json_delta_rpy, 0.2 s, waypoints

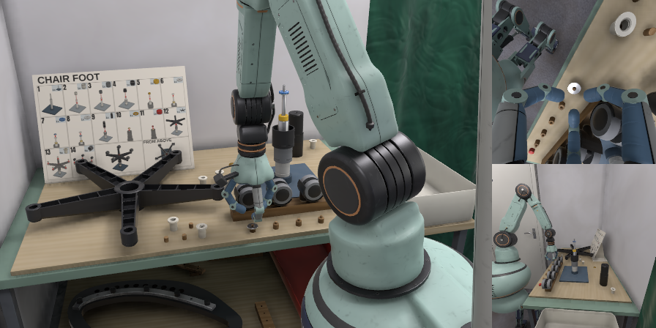R 68 -311 57, -1 0 -100, -2 -100 0, 32, tips 0 -24 132, 21 12 132, -21 12 133. Base. Camera 294 576 581, -21 -89 -40, -97 24 -2

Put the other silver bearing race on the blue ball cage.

{"arm": {"position": {"x": 0.0, "y": -0.3, "z": 0.2}, "rotation": {"roll": 0.0, "pitch": -0.1, "yaw": 0.1}, "thumb": {"thumb_x": 0.0, "thumb_y": 0.7, "thumb_z": 0.0}, "index": {"index_x": -0.5, "index_y": -0.3, "index_z": -0.3}, "middle": {"middle_x": -0.1, "middle_y": 0.0, "middle_z": 0.0}}, "base": {"forward": 0.3, "left": 0.2, "turn_left": 0.0}}
